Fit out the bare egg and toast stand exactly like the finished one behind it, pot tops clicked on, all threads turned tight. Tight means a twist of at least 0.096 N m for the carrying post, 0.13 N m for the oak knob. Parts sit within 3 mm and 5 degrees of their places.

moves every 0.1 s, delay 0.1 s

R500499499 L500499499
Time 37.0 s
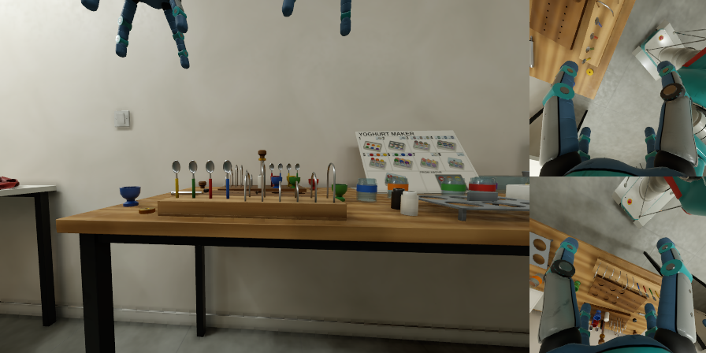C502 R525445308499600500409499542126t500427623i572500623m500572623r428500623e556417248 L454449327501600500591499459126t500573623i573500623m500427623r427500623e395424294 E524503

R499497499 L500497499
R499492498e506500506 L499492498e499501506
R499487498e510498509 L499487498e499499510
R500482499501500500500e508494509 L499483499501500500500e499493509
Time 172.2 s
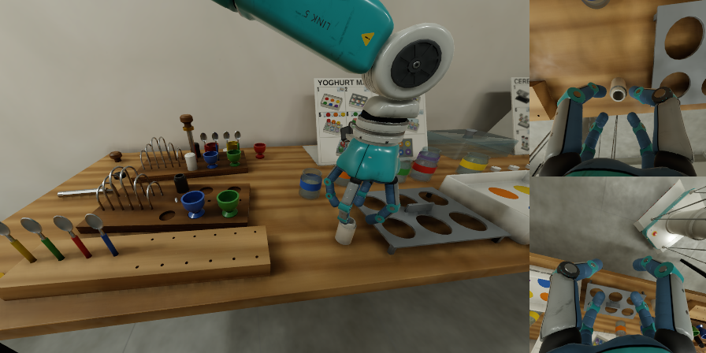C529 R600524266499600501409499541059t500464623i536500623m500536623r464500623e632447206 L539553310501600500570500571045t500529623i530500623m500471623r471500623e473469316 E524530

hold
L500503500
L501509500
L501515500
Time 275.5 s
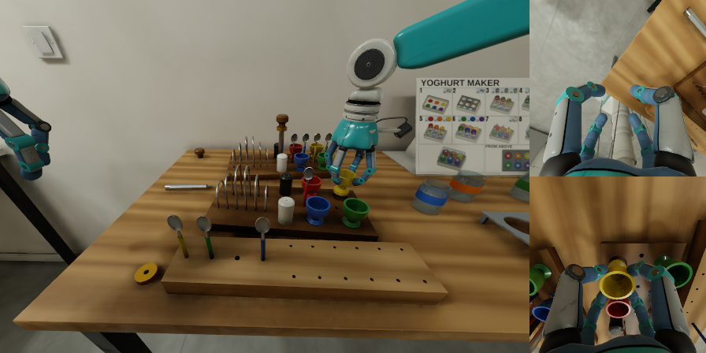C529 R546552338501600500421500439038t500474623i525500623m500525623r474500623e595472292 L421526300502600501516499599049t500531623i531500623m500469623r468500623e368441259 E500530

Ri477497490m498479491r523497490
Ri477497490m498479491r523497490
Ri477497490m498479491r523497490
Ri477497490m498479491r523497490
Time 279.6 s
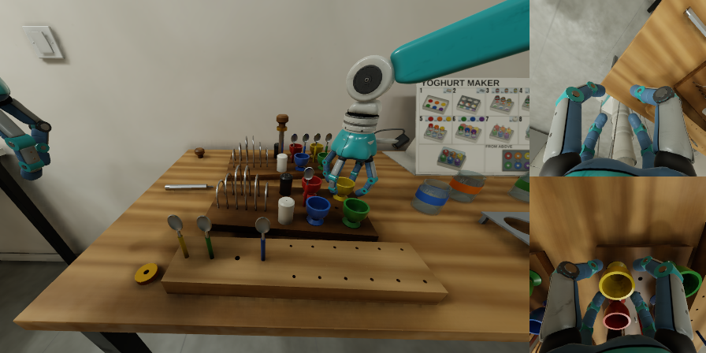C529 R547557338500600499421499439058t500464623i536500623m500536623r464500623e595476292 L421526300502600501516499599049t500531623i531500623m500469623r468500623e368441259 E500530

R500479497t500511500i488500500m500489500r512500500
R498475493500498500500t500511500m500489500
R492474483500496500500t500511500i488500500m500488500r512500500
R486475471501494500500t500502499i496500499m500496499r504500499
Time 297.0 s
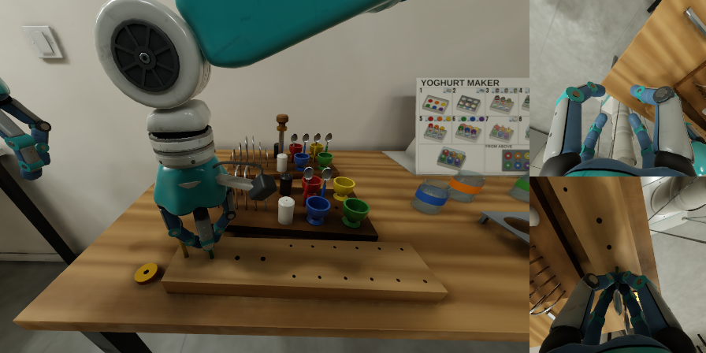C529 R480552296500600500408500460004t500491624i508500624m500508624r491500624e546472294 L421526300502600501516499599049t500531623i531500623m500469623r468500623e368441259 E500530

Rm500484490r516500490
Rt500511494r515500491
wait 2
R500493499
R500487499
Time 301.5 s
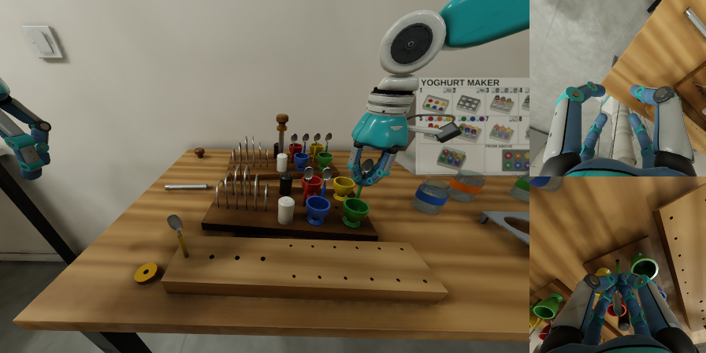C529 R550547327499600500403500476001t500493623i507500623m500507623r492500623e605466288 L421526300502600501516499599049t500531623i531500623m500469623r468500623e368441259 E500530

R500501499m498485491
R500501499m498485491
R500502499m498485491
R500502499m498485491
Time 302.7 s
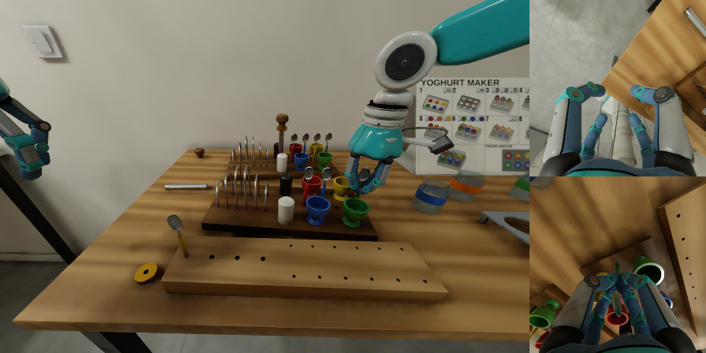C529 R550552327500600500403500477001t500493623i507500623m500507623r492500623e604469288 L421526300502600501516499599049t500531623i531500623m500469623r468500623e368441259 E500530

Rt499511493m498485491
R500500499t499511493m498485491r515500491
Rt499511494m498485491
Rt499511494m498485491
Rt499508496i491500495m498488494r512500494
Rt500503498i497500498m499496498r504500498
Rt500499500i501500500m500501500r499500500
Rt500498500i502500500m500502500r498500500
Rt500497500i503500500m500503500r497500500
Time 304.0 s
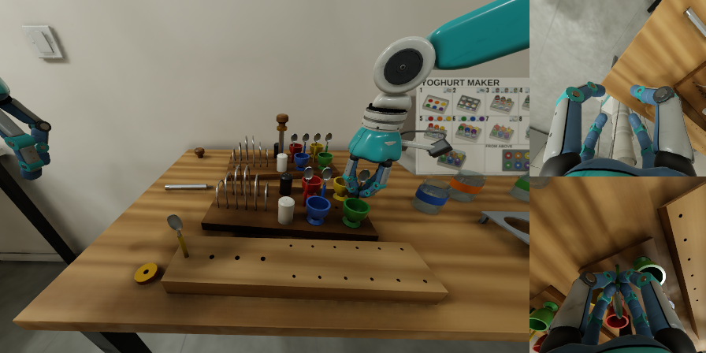C529 R550553327500600500403500477012t500487623i512500623m500512623r487500623e604470289 L421526300502600501516499599049t500531623i531500623m500469623r468500623e368441259 E500530

hold
hold
hold
R500493499
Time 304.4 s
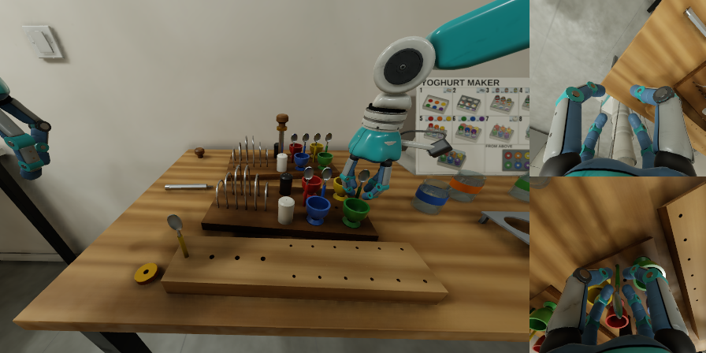C529 R550553327500600500403500477024t500481623i519500623m500518623r482500623e604470289 L421526300502600501516499599049t500531623i531500623m500469623r468500623e368441259 E500530

R500486499
R500477500e503485499
R500470499t500498500i501500500m500502500r498500500e503481497
R500466499e504480496
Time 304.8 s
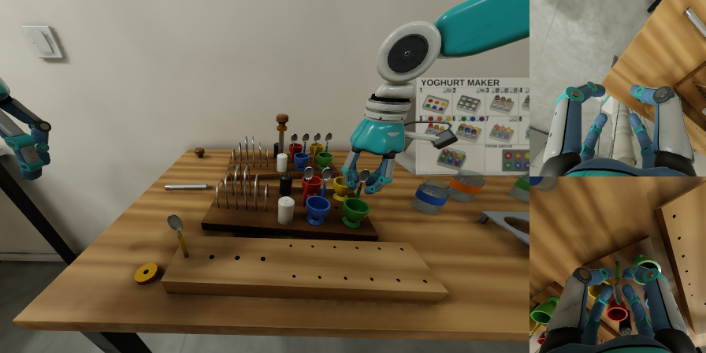C529 R550548327500600500403500477024t500481623i519500623m500518623r482500623e604467288 L421526300502600501516499599049t500531623i531500623m500469623r468500623e368441259 E500530

R498467498t500499500
R490471495500499500500i501500500
R480478491500498500500
R467483486500497500500
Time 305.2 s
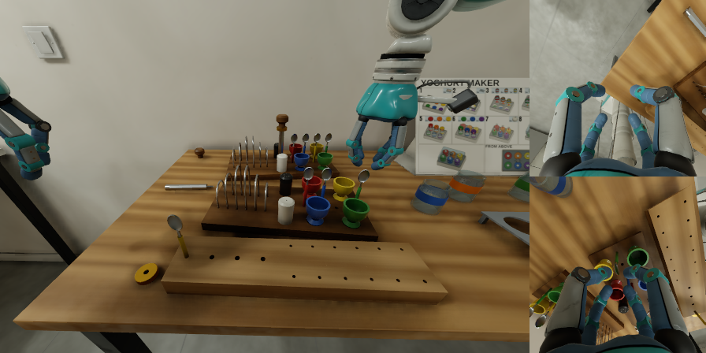C529 R548535326499600500403500476027t500480623i520500623m500520623r480500623e605459287 L421526300502600501516499599049t500531623i531500623m500469623r468500623e368441259 E500530

R457488482500497500500
R453492481500497500500e467493512
R452495480500497500500e464497512
R452497480500497500500e462500511
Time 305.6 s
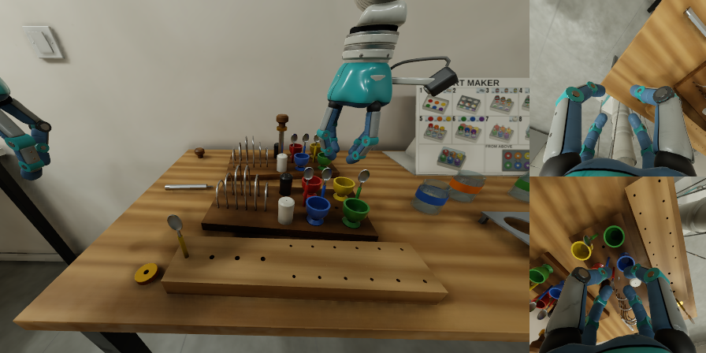C529 R531529320499600500404500472027t500480623i520500623m500520623r480500623e595456291 L421526300502600501516499599049t500531623i531500623m500469623r468500623e368441259 E500530

R453498480500497500500e461501509
R453498480500497500500e460501507
R452499480500497500500e457502505
R452499480500497500500
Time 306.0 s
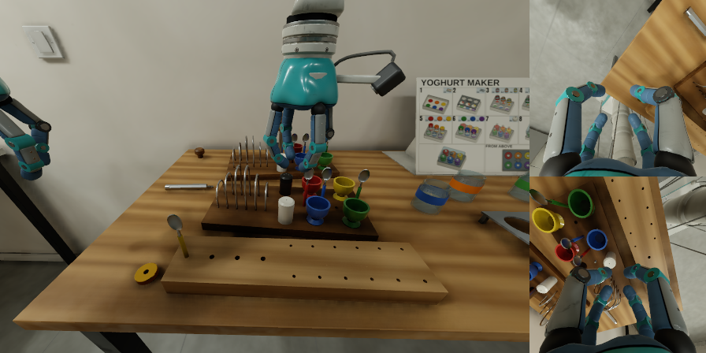C529 R510529311500600500405500468027t500480623i520500623m500520623r480500623e578456295 L421526300502600501516499599049t500531623i531500623m500469623r468500623e368441259 E500530

R453499480500497500500
R453499480500497501500
R453500480500497501500
R455502481e456505492
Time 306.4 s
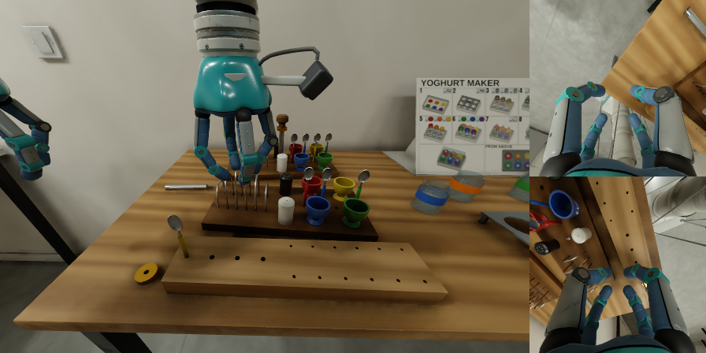C529 R489529304500600500407500464027t500480623i520500623m500520623r480500623e559458296 L421527300502600501516499599049t500531623i531500623m500469623r468500623e368441259 E500530

R459503483500498500500e460505490
R470505487500498500500e469505491
R481507491500498500500e482507494
R491508496e491507497
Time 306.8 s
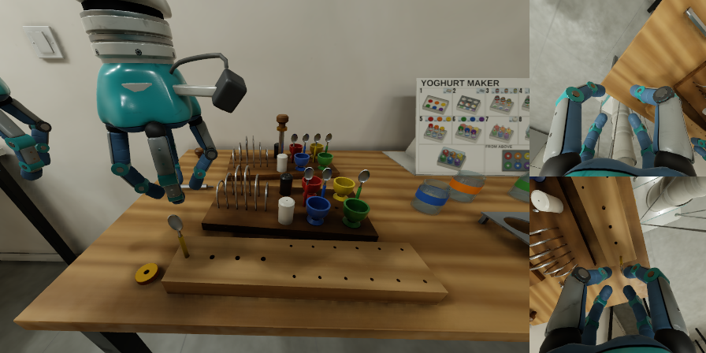C529 R472531297500600500408500461027t500480623i520500623m500520623r480500623e542460292 L421526300502600501516499599049t500531623i531500623m500469623r468500623e369441259 E500530

R497508498
R500505499
hold
hold
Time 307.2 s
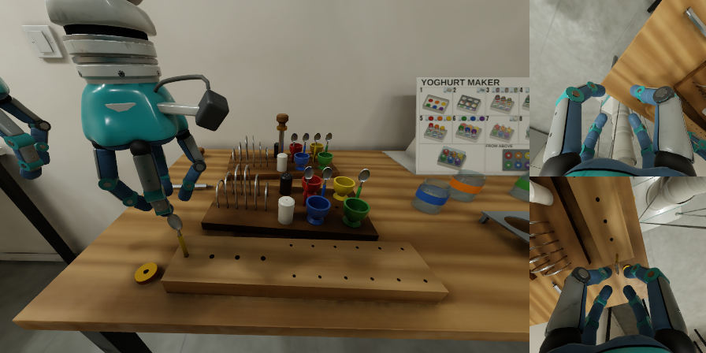C529 R470534296500600500408500460027t500480623i520500623m500520623r480500623e539462291 L421526300502600501516499599049t500531623i531500623m500469623r468500623e368441259 E500530

R500499500
hold
hold
hold
R500505500
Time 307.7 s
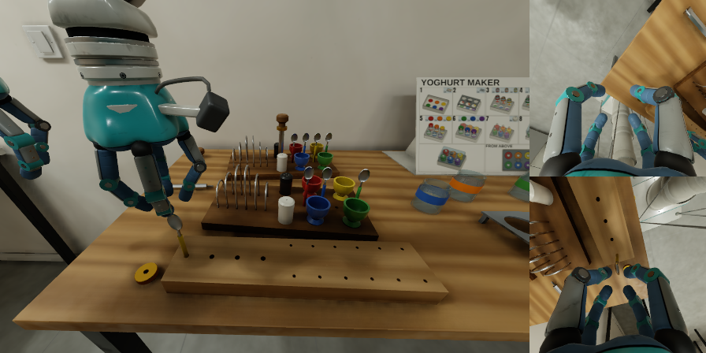C529 R470534296500600500408500460027t500480623i520500623m500520623r480500623e539462291 L421526300502600501516499599049t500531623i531500623m500469623r468500623e368441259 E500530

R500511501
R500518500
R500523500
R500525499
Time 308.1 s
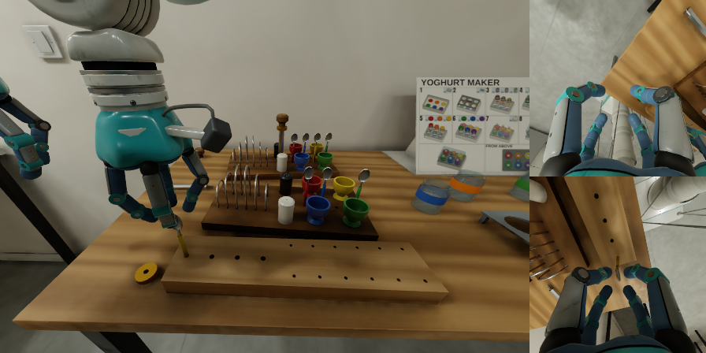C529 R470541297500600500408500460027t500480623i520500623m500520623r480500623e538465291 L421526300502600501516499599049t500531623i531500623m500469623r468500623e368441259 E500530

R500524499501501501500
R500520499
R500514500500500500500
R500507499
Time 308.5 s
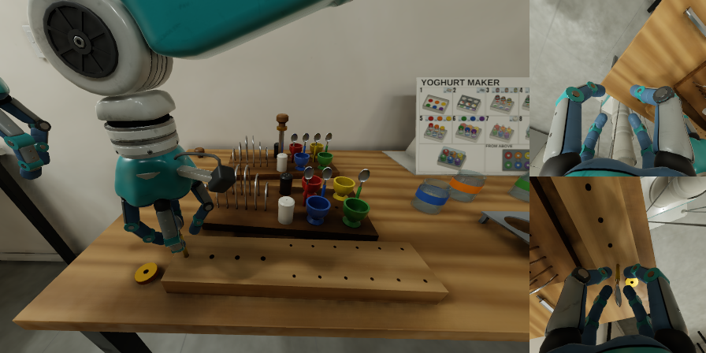C529 R470551297500600500408500461027t500480623i520500623m500520623r480500623e537472291 L421526300502600501516499599049t500531623i531500623m500469623r468500623e368441259 E500530

R500501499
hold
Rt500504500i496500500m500495500r504500500
Rt500505500i495500500r505500500
Rt500505500i495500500m500494500r505500500
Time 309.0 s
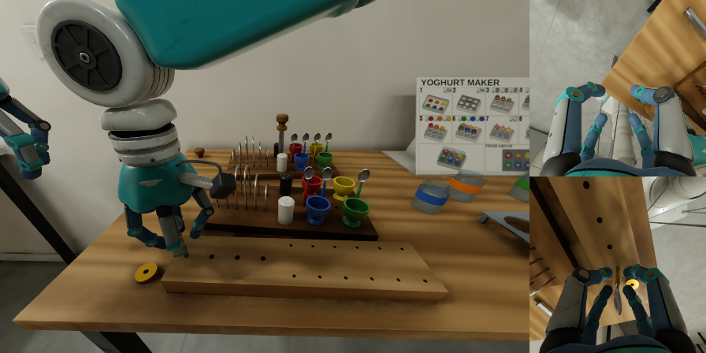C529 R470552297500600500408500460024t500482623i519500623m500519624r481500623e537474291 L421526300502600501516499599049t500531623i531500623m500469623r468500623e368441259 E500530

Rt500505500i495500500m500494500r506500500
Rt500505500i495500500m500494500r506500500
Rt500505500i495500500m500494500r506500500
Rt500505500i494500500m500494500r506500500
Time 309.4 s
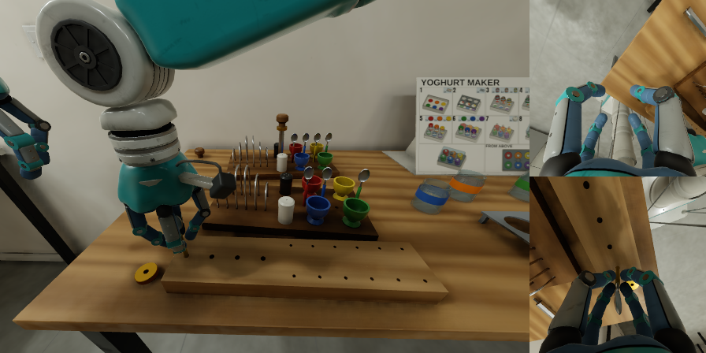C529 R470552297500600500408500460011t500488623i513500623m500512624r487500624e537474291 L421526300502600501516499599049t500531623i531500623m500469623r468500623e368441259 E500530

Rt500505500i494500500m500494500r506500500
Rt500505500i494500500m500493500r506500500
Rt500500499m500498499r506500499
Rt500505497i493500496m500492495r507500496
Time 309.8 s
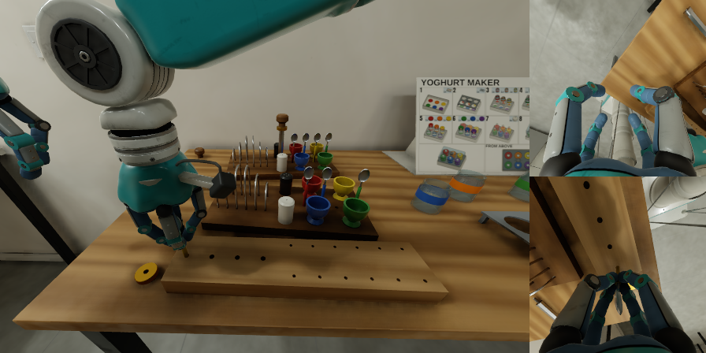C529 R470552297500600500408500460004t500492624i509500625m500508625r492500625e537474291 L421526300502600501516499599049t500531623i531500623m500469623r468500623e368441259 E500530

Rt500509495i487500492m500486491r512500492
Rt500512493i484500489m500483489r516500489
hold
hold
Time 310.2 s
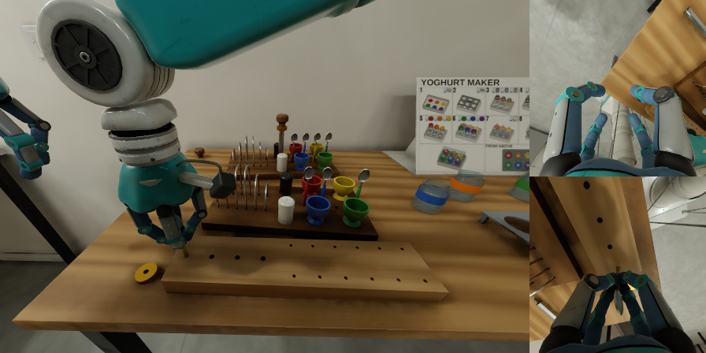C529 R470552297500600500408500460002t500492623i508500623m500507624r493500623e537474291 L421526300502600501516499599049t500531623i531500623m500469623r468500623e368441259 E500530

R500493499t500510494
R500487499r514500491e499488500
R500481500e502487501
R501478500e503486501
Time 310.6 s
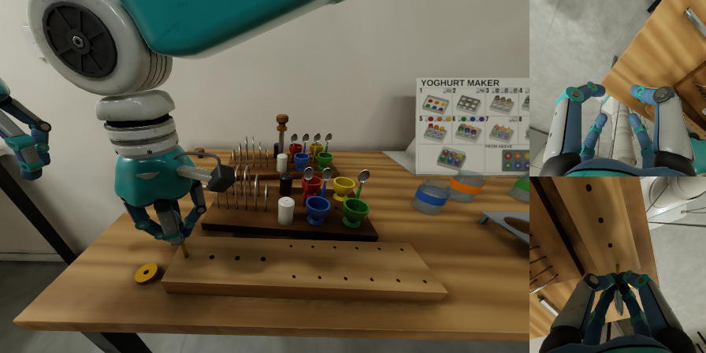C529 R470549297500600500408500460001t500492623i508500623m500507624r493500623e537472291 L422527300502600501516499599049t500531623i531500623m500469623r468500623e368441259 E500530

R504478501e506487502 Le500500500
R508477503
R520479507
R531476514500501500500
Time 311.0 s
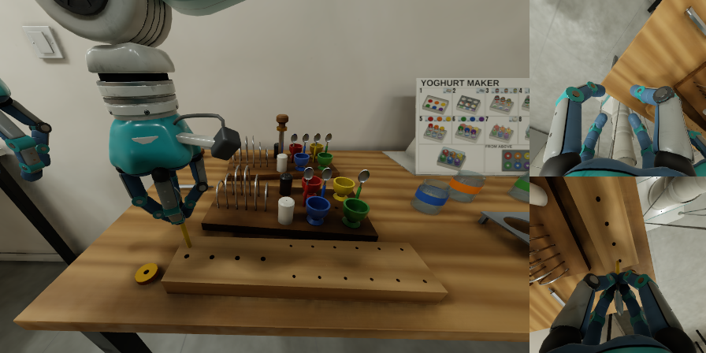C529 R472540298500600500408500460001t500492623i508500623m500507624r493500623e540466292 L421527300502600501516499599049t500531623i531500623m500469623r468500623e368441259 E500530

R540478518
R544479519500501500500
R545481520500501499500e544484504
R546482520500501499500e543484501
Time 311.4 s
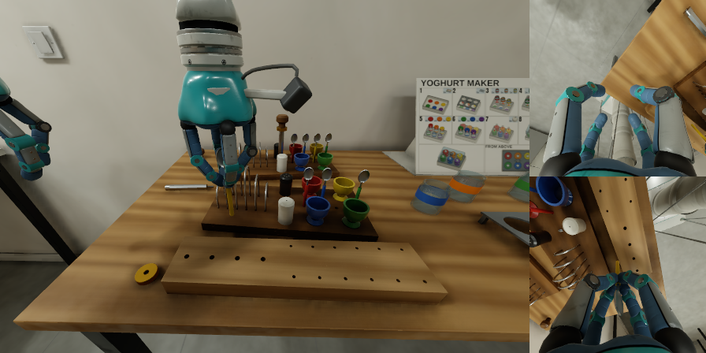C529 R490531305500600500408500462001t500492623i508500623m500507624r493500623e557460296 L421527300502600501516499599049t500531623i531500623m500469623r468500623e368441259 E500530

R546483520
R546483520500501500500
R546483520500502500500
R546483520
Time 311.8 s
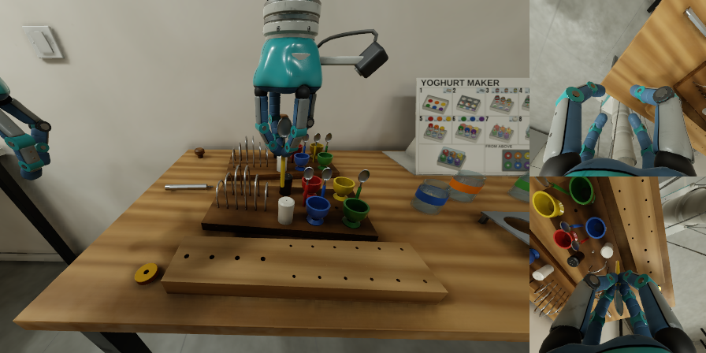C529 R510524314500600500407500463001t500492623i508500623m500507624r493500623e575454295 L421526300502600501516499599049t500531623i531500623m500469623r468500623e368441259 E500530

R546484520500501499500e535492491
R546486520500501499500e531492490
R543489519
R539495517500501499500
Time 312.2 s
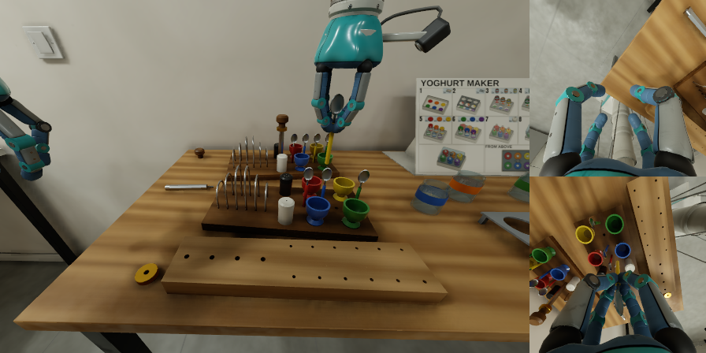C529 R530518323500600500406500465001t500492623i508500623m500507624r493500623e591451291 L421527300502600501516499599049t500531623i531500623m500469623r468500623e368441259 E500530

R528503512
R517511507
R507518502500500500500
R502523500
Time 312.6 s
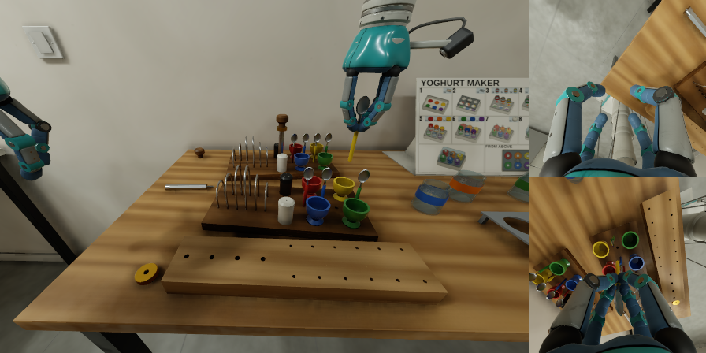C529 R541521328501600500406501465001t500492623i508500623m500507624r493500623e599453289 L421526300502600501516499599049t500531623i531500623m500469623r468500623e368441259 E500530

R499525499
R499525499
R500525499e497511503
R500525500
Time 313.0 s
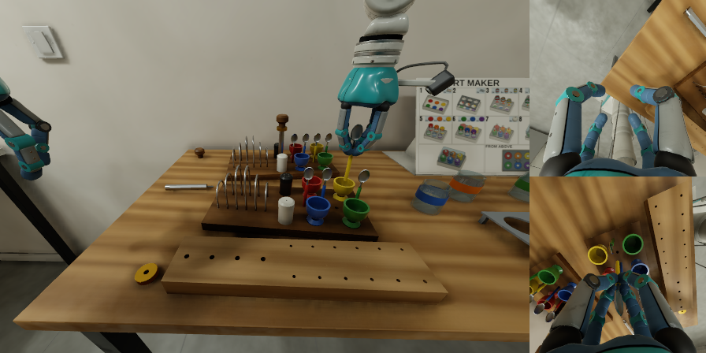C529 R541532327501600500406501466001t500492623i508500623m500507624r493500623e599459290 L421526300502600501516499599049t500531623i531500623m500469623r468500623e368441259 E500530

R499525499
R500524499
R500519499
R500513499
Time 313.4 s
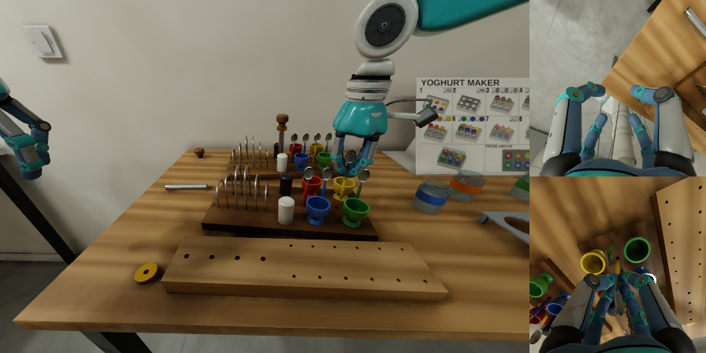C529 R541543328501600500406501466001t500492623i508500623m500507624r493500623e598464291 L421526300502600501516499599049t500531623i531500623m500469623r468500623e368441259 E500530

R500507499
hold
hold
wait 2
R500498500500502501500
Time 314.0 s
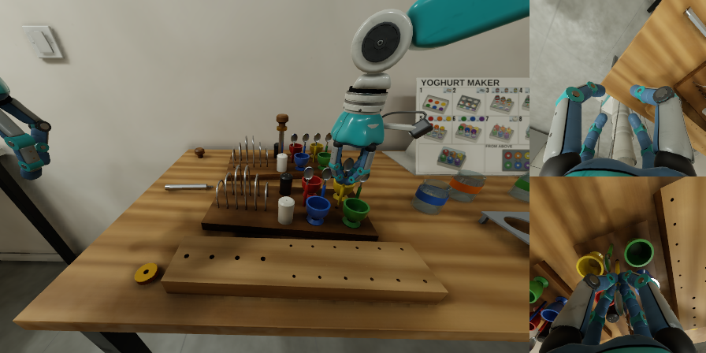C529 R541546327501600500406501466001t500492623i508500623m500507624r493500623e597467291 L421526300502600501516499599049t500531623i531500623m500469623r468500623e368441259 E500530

R500499501500506502500
R500500501499508502500
R500500500499508502500
R500500500500506501500
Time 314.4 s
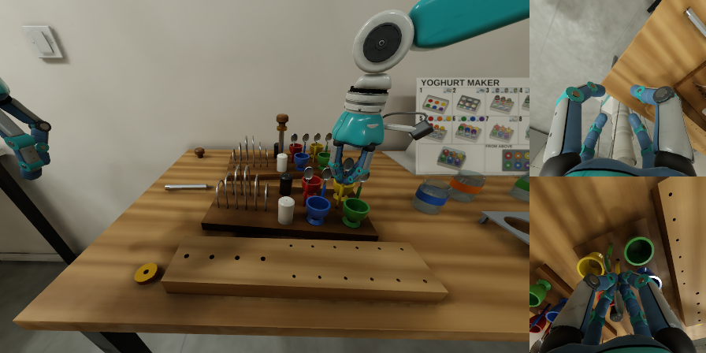C529 R541546328499600499404499472001t500492623i508500623m500507624r493500623e598468291 L421526300502600501516499599049t500531623i531500623m500469623r468500623e368441259 E500530

R500501500500503501500
R499502499
R499502499
R500501499
